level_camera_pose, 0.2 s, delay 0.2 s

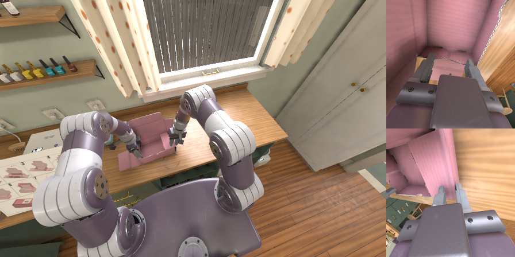R -122 739 422, -31 94 -13, 87 33 35, 25. L -334 740 373, -1 100 1, 37 2 -93, 70. Base. Camera 814, 0 81 58, 100 0 0
R470685356469594487587533535025 L417685343499600501537502407070 B500500500

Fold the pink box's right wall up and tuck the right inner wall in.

R469686357465593486586538535026 L416685344500600501537501407071
